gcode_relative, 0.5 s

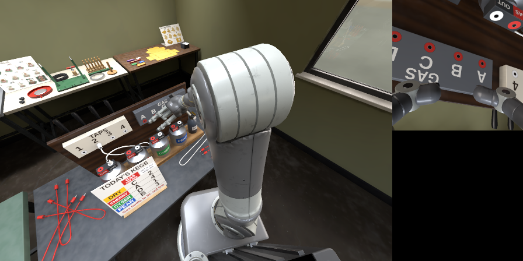R 610 199 1156, 51 56 -65, -79 61 -9, 39, tips 0 -32 158, 30 124 157, 0 30 160, -30 125 157. Base. Camera 15 142 1668, 62 -12 -77, -19 -98 0

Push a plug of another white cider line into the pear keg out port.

G91 G1 X23.3 Y-107.4 Z-42.2 A-18.2 B11.8 C7.6 S39.1
